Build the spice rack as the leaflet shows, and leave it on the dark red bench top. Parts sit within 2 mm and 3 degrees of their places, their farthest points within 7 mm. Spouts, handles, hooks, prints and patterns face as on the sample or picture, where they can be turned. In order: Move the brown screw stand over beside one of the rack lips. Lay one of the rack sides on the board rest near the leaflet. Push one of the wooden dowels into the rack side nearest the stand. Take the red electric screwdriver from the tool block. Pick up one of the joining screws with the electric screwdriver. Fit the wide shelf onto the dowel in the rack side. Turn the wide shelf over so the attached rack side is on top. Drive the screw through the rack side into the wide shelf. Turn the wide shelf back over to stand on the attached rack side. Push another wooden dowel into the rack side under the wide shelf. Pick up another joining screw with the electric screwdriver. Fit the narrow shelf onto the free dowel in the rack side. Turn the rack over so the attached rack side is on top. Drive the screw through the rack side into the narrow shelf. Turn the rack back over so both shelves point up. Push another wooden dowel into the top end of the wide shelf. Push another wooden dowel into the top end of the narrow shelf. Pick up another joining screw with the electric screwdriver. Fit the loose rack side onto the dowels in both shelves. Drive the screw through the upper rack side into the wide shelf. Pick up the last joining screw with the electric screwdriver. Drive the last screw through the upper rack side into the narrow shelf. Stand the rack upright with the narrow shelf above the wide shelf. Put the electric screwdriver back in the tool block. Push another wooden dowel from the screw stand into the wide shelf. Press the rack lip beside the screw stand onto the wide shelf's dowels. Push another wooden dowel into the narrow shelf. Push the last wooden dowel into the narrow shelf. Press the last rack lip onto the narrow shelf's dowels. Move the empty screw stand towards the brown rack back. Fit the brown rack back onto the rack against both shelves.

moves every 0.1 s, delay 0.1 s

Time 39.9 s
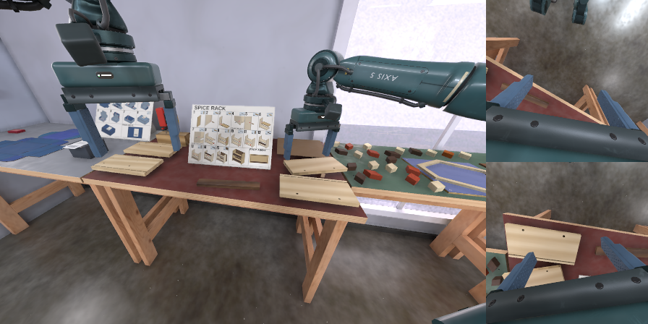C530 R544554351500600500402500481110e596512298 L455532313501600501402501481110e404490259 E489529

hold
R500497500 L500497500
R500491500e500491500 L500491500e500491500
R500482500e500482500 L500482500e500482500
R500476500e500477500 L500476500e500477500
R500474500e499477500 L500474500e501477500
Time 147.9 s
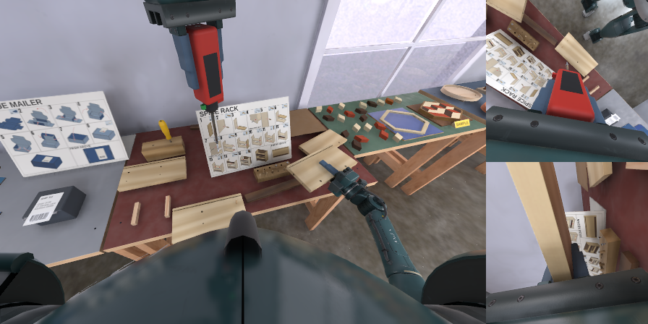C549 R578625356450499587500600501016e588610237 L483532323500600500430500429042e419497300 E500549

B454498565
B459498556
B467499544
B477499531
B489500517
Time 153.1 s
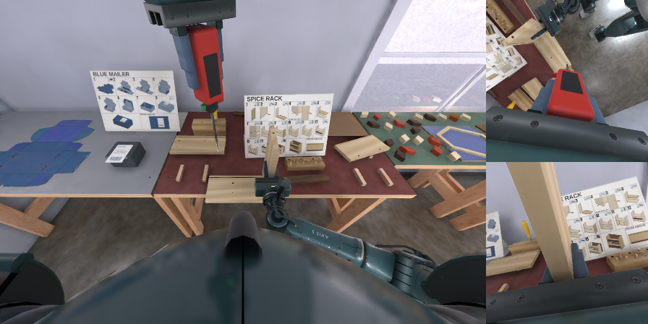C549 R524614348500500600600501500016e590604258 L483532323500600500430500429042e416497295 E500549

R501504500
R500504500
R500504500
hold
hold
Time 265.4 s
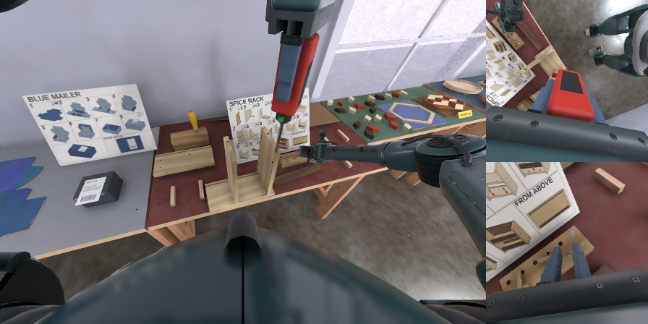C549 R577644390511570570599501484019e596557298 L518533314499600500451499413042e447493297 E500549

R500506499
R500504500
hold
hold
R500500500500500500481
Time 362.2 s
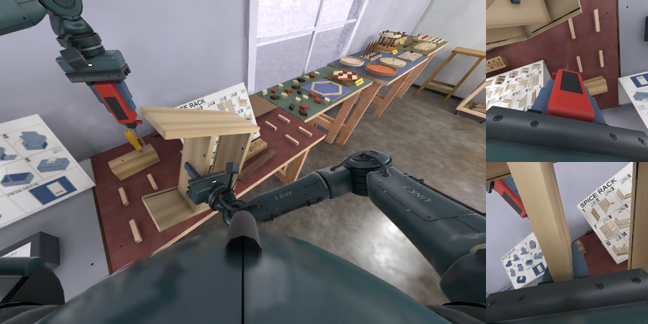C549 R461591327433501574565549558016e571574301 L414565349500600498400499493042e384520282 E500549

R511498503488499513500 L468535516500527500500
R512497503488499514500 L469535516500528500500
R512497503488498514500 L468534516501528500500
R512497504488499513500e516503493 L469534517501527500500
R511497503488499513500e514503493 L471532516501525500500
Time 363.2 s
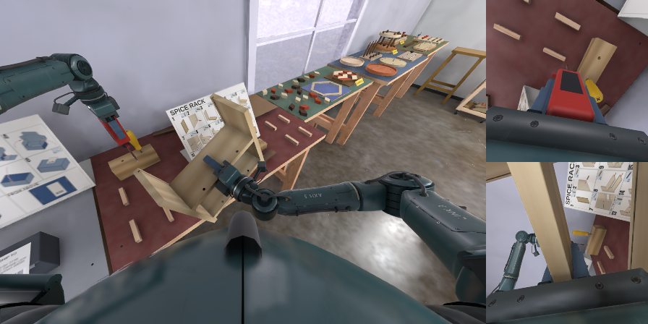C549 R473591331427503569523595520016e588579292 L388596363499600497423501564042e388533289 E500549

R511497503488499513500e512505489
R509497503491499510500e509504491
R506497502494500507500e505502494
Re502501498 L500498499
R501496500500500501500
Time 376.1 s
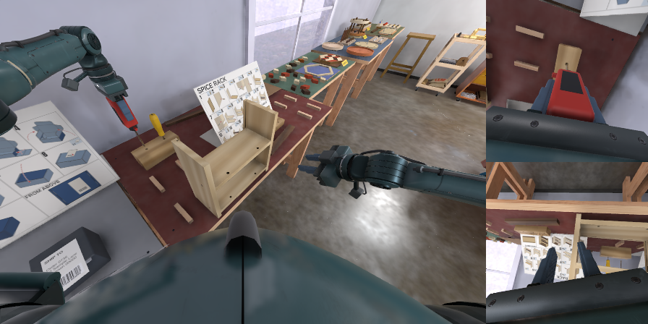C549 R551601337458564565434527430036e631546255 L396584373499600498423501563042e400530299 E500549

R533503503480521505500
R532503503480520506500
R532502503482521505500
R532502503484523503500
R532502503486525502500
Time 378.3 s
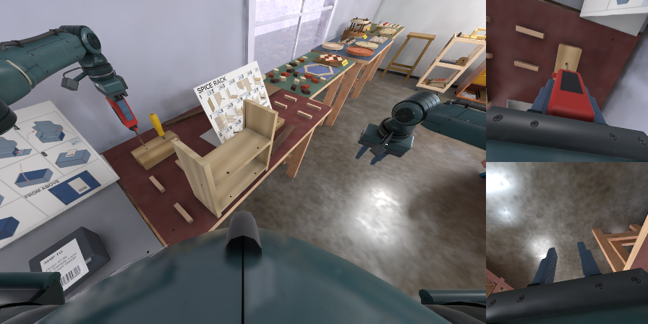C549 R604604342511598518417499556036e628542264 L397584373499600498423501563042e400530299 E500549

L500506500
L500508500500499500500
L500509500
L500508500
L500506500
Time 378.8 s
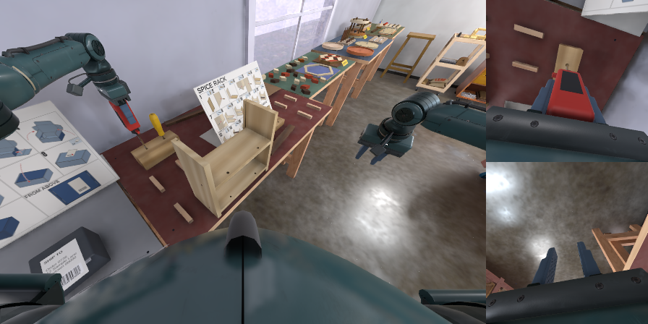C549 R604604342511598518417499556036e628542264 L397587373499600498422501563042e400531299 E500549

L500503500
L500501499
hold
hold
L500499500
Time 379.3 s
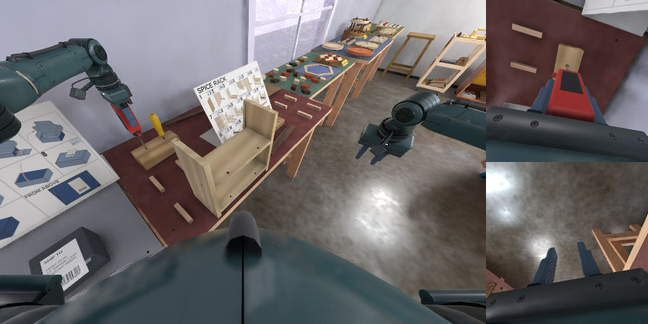C549 R604604342511598518417499556036e628542264 L397590373499600498422501563042e399532299 E500549

hold
hold
L500503500
L500507500
L500513500
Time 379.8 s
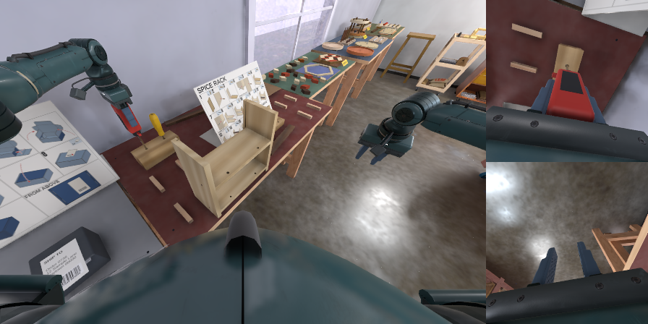C549 R604604342511598518417499556036e628542264 L397591373499600498422501563042e400533299 E500549

L500518500
L500519500
L500518499
L500514500
L500510500e500502500
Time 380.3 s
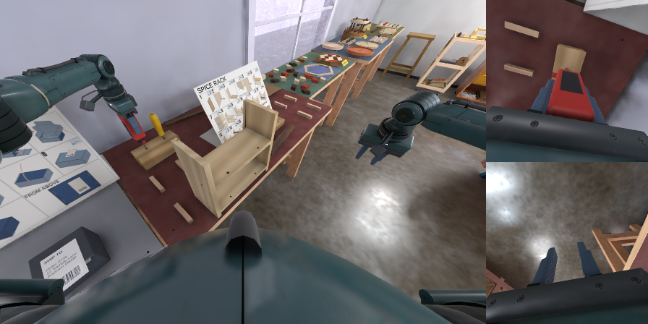C549 R604604342511598518417499556036e628542264 L397599373499600498422501563042e400537299 E500549

L500505500e500500500
L501503499500500500520e499500500
L500502500
L500501500
R500500500
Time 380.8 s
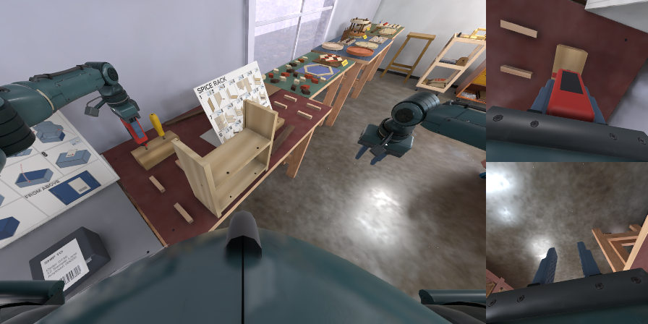C549 R604604342511598518417499556036e628542264 L397603373499600498422501563042e400539299 E500549

hold
hold
hold
hold
hold
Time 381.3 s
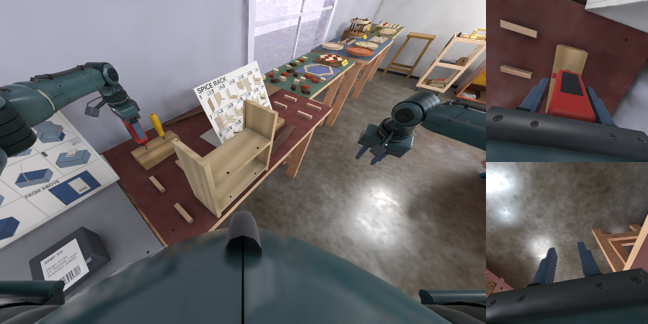C549 R604604342511598518417499556036e628542264 L397603373499600498422501563062e400539299 E500549

hold
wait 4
L500494500
L500486500
L500474500
L500466500
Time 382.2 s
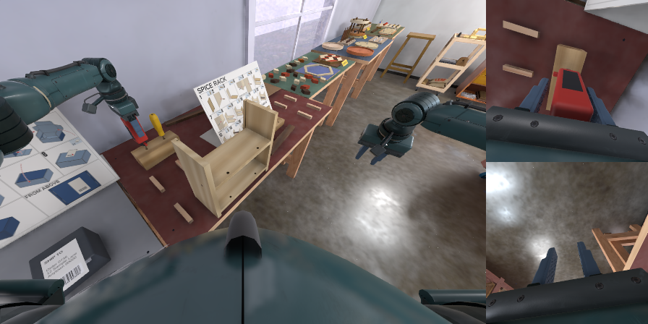C549 R604604342511598518417499556036e628542264 L397599373499600498422501563062e400537299 E500549

L500463500
L500465500
L500472500
L500481500
L500491500
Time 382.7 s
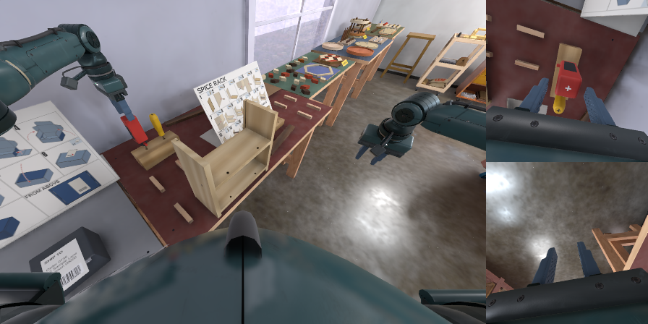C549 R604604342511598518417499556036e628542264 L397582373499600498422501562062e400530299 E500549

hold
hold
hold
R500498500 L500498500e501494500
R500492500e500491500 L500493500e501489500
R500485500e500484500 L500485500e501484500
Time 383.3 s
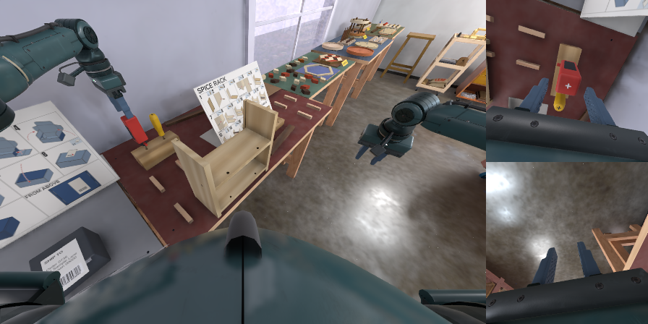C549 R604604342511598518417499556036e628542264 L397580373499600498422501563062e401528299 E500549

R500478500e500481499 L500478500e501481500
R500477500e500481499 L500477500e501480500
R500479500e500481500 L500479500e500481500
R500480500e500480500 L500480500e500480500
R500481500e500479500 L500481500e500480500
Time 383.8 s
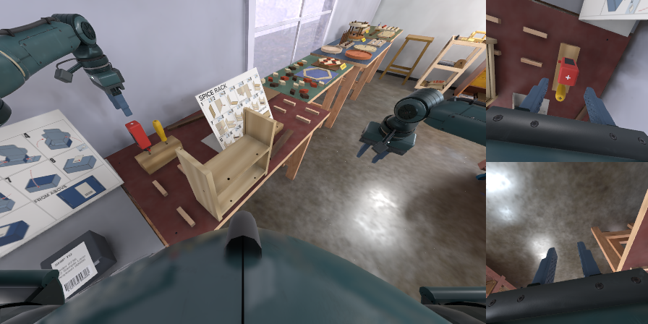C549 R604602342511598518417499556036e628541264 L397578373499600498422501563062e401527299 E500549

R500482500e500481500 L500482500e500481500
R500480500e500481500 L500481500e500481500
R500481500e500481500 L500481500e500481500
R500483500e500482500 L500482500e500482500
R501487500e500483500 L500487500e499484500
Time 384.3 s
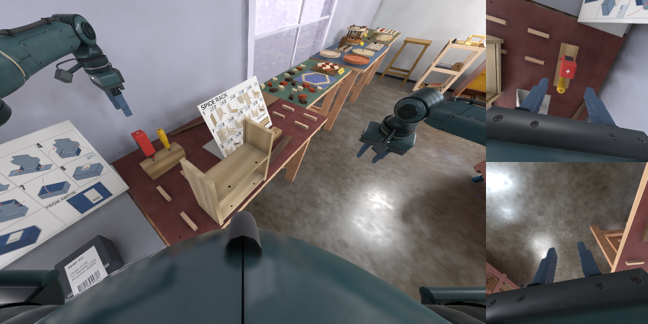C549 R604602342511598518417499556036e628541264 L397578373499600498422501563062e401527299 E500549

Re500488500 L500494500e499490500
R500499500
hold
hold
hold
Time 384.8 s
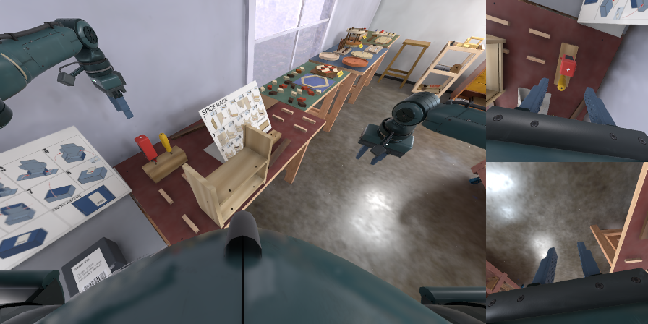C549 R604604342511598518417500556036e628541264 L397580373499600498422501563062e401528299 E500549

hold
B503497495
B509491486
B516483475
B521476465
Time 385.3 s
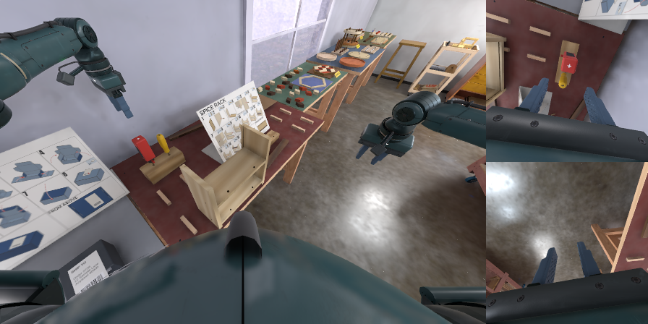C549 R605603342512598518417500556036e629541264 L397580373500600498422501562062e402528300 E500549

B525471457
B529467451
B531465448
B531465447
B529466450
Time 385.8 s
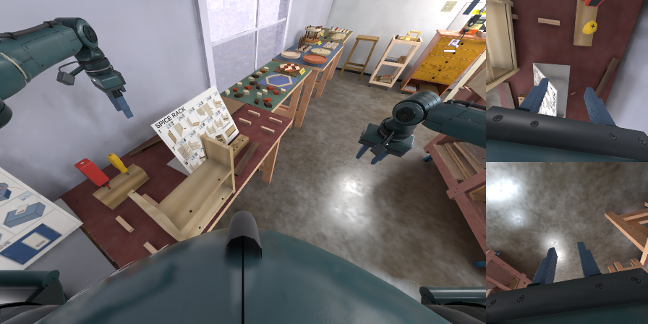C549 R605603342512598518417499556036e628541264 L397580373500600498422501563062e401527299 E500549

B527469454
B523474460
B518480469
B512486479
B506494490
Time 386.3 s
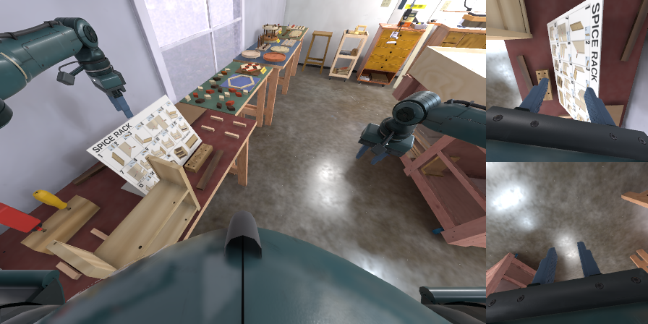C549 R604604342511598518417499556036e628541263 L397580373499600498422501563062e401527299 E500549

B506500492
B515506485
B528510471
B541513458
B550515449
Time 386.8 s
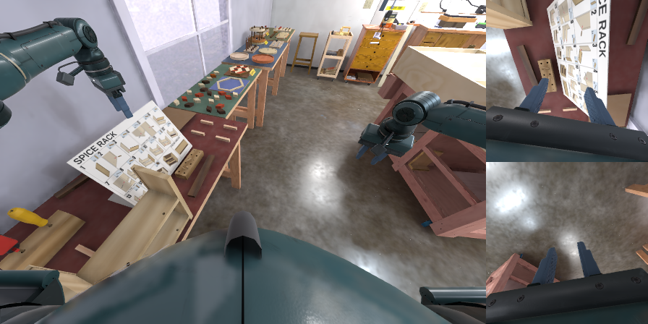C549 R604603342511598518417499556036e628541265 L397579373499600498422501562062e401528304 E500549

B556517443
B558518440
B557517441
B552516446
B543513455
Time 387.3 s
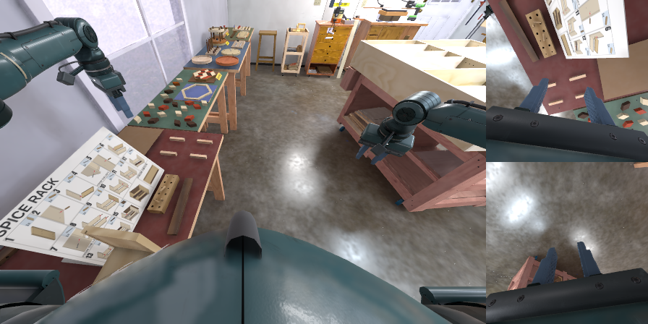C549 R605603342512598518417499556036e628541264 L397580373499600498422501563062e402527303 E500549

B533510466
R500499498 B520506480
hold
hold
hold
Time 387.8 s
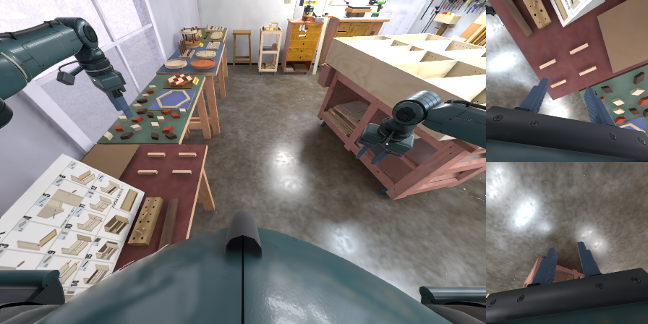C549 R604604342511598518417500556036e628541263 L397580373499600497422501563062e401527298 E500549

hold
hold
hold
hold
hold
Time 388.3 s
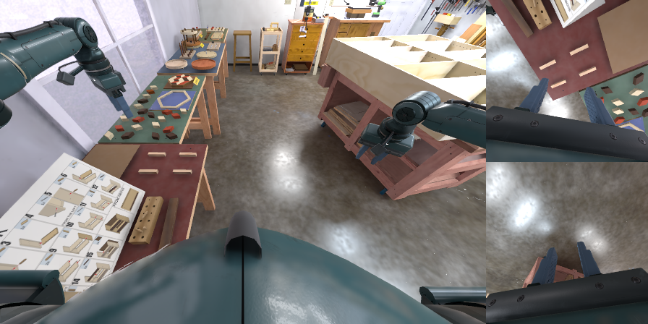C549 R604603342511598518417499556036e628541264 L397580373499600498422501563062e401527299 E500549

hold
L493501494500500500460
L484503487501501499460
L473504479501501499460
L465506472501501499500
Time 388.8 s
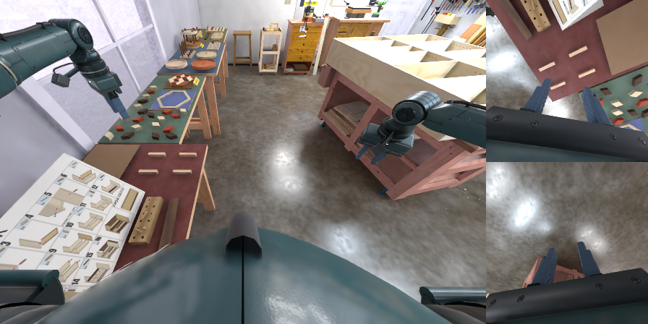C549 R604604342511598518417499556036e628541264 L393580370500600498422501563049e396528296 E500549

L461507468501502498500
L460507467502502498500
L460507468502502498500
L459507467501502499500e477503467
L460507468501502499500e481502469
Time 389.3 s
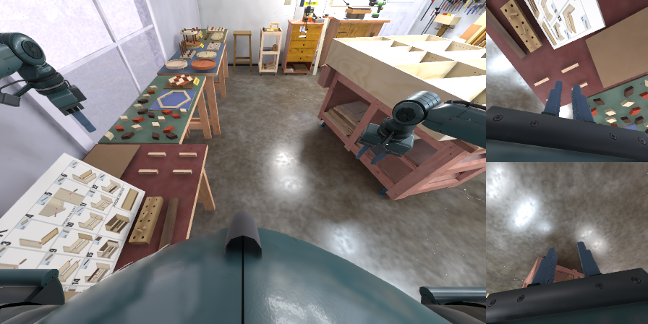C549 R604603342511598518417499556036e628541264 L373584354503600501424501565018e379530278 E500549

L460506467501502498500
L460507467501502498500
L459507467501501499500
L461508468502501499500
L463510467502502499500
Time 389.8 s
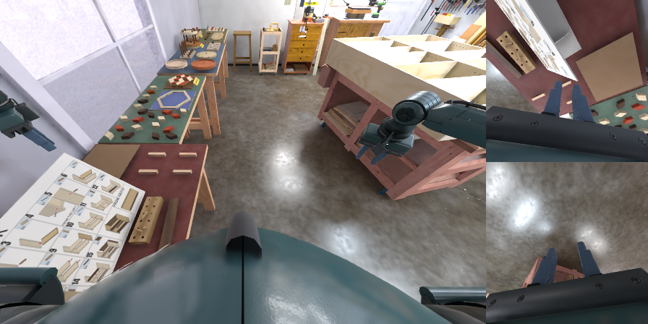C549 R604603342511598518417499556036e628541264 L351587336506600504427502568018e370533262 E500549

L471517468501502499500
L479525468501502498500
L488534468501502498500
L493539468502501499500
L496542468502501499500
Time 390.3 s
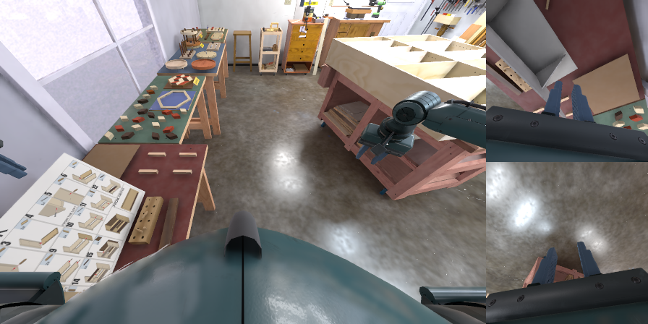C549 R604603342511598518417499556036e628541264 L337598318509599506429502571018e366538248 E500549

L497541468502502498500
L496541468
L496541468501502499500
L496542468502502498500
L496541469502502498500
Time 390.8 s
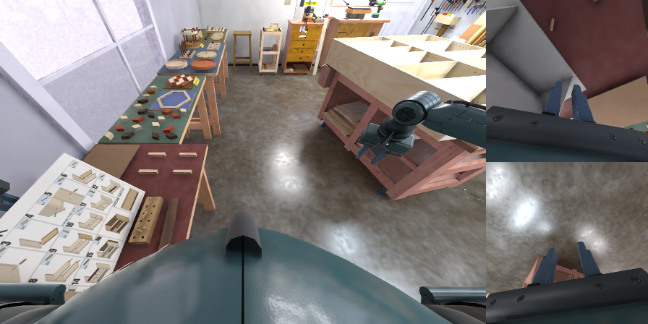C549 R604603342511598518417499556036e628541264 L335621301511599508432502573018e364540236 E500549

L496541468
L496541469501501499500
L496540469502502498500
L496539472
L498533480501501499500
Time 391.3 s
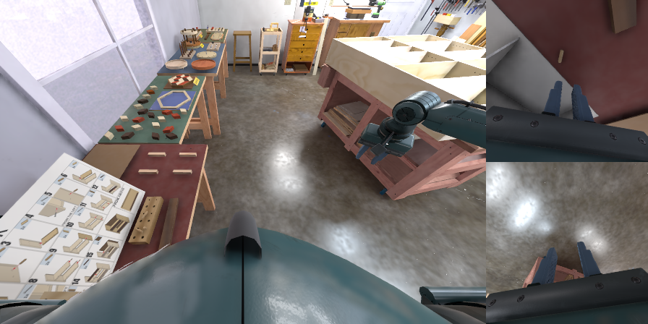C549 R604603342511598518417499556036e628541264 L333643284515598511434502575018e364541236 E500549

L498527488
L499519495
L500514499e503511506
L501507500
hold
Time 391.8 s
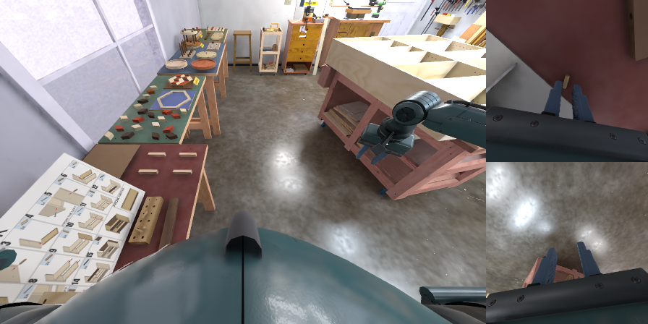C549 R604603342511598518417499556036e628541264 L332656278517598512435501576018e365547243 E500549

hold
L500500500
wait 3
L500502500
L500504500
L500507499
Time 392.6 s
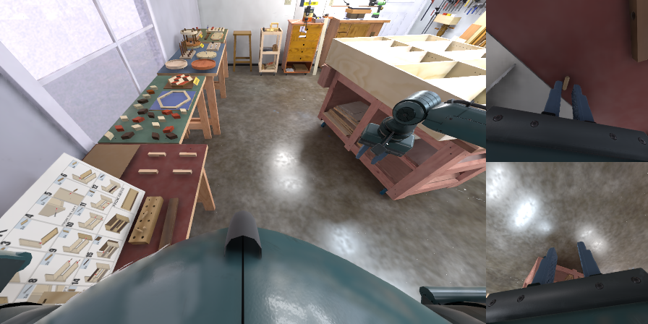C549 R604603342511598518417499556036e628541264 L332657278516598512435502576018e365548243 E500549

L500508499
L500508500
L500507500
L500506500e501508499
L500506500
